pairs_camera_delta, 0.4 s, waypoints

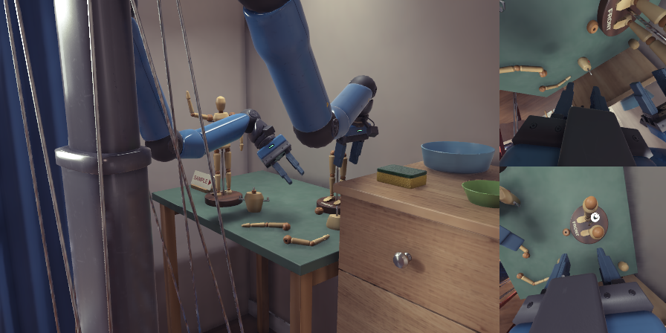R 289 -18 1373, -11 89 45, 84 -16 51, 53. L 133 27 1353, 60 75 -28, 79 -61 6, 34. Base. Camera 474, -2 -97 -23

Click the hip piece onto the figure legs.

R: position x=-42 y=+106 z=-82 rotation rx=-12.1 ry=-19.5 rz=-14.5 grip=+10 | L: position x=-3 y=+32 z=+9 rotation rx=+19.8 ry=+14.8 rz=+8.0 | base forward=+0 left=+0 turn_left=+0.0
